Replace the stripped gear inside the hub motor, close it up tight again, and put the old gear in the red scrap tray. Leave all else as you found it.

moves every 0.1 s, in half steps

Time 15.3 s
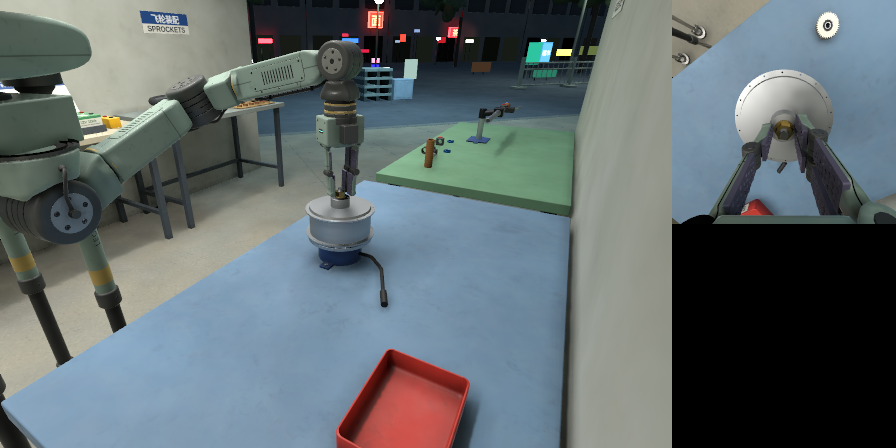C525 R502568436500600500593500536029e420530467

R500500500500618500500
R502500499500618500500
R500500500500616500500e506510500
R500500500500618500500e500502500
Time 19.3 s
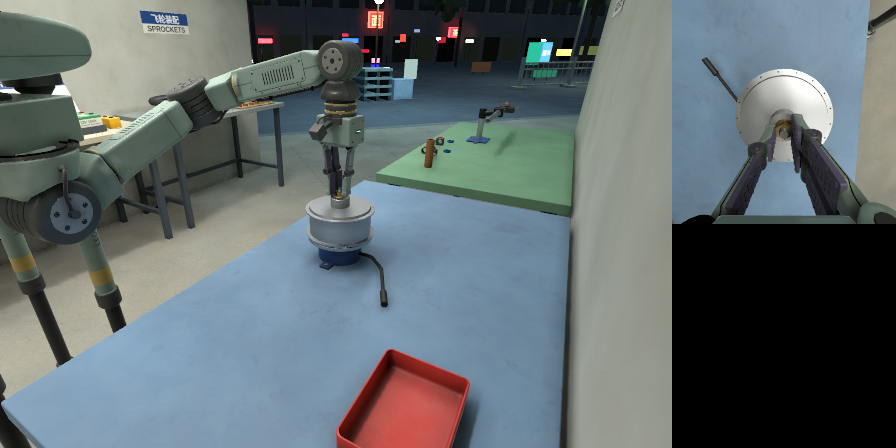C525 R502568436500600500415500553019e420530467

R500500500501382502500
R500500500500380500500e497490497
R500500500500384500500
R500500500500384500500e501504502
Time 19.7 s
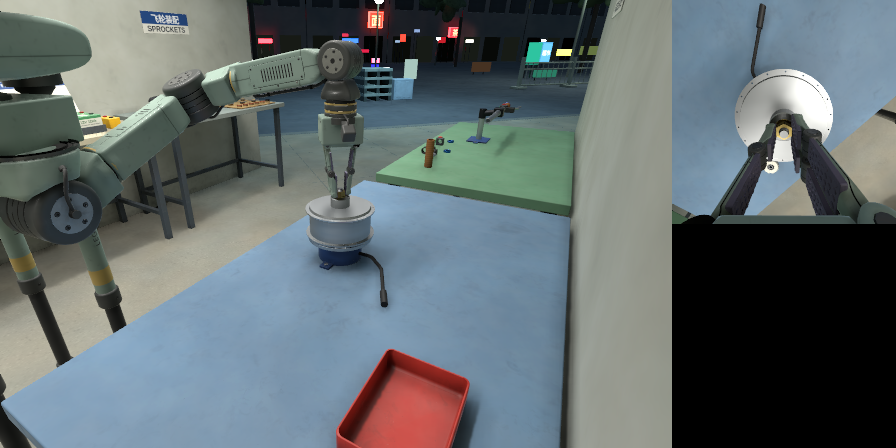C525 R502568436500600500404500471019e419526466

R500500500500382500500e501502502
R500500500500384500500e503502500
R500500500500382500500e503502500
R500500500501382502500
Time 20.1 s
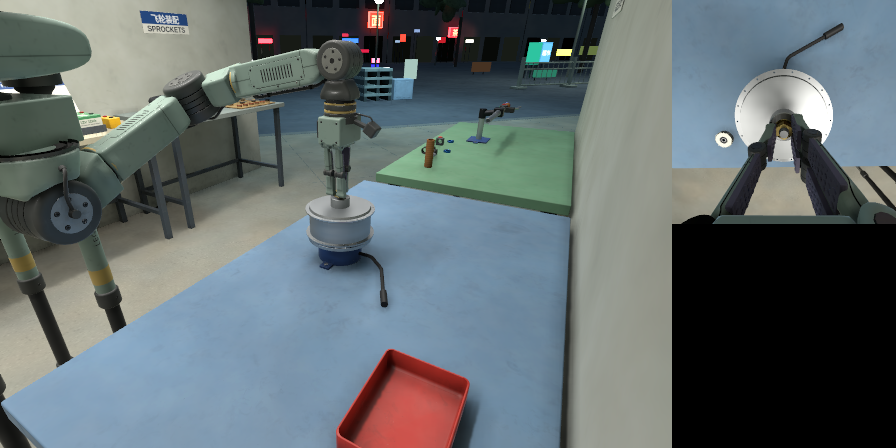C525 R502568436500600500457500410019e419527467

R500500500501382502500e503504500
R500500500500382500500
R500500500500382500500e501506502
R501500502500380500500e500500500
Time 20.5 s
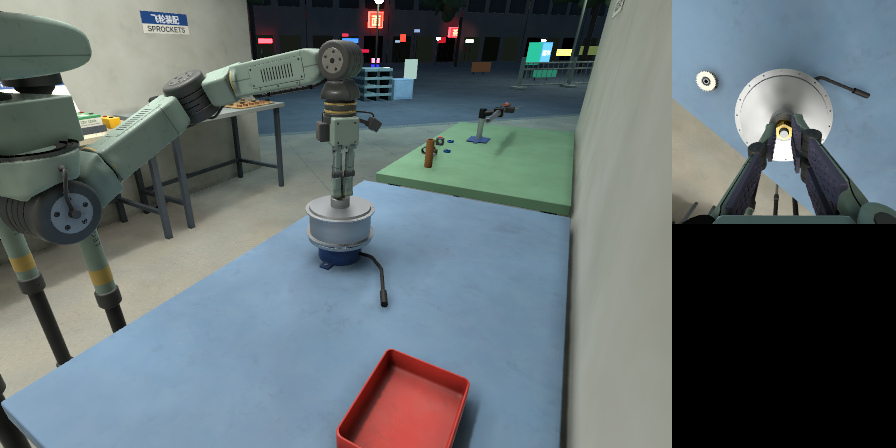C525 R502568435500600500538500407019e419527466

R501500502500382500500e501502502
R501500502500384500500e501502502
R501500502500384500500
R500500500501382502500e499498498
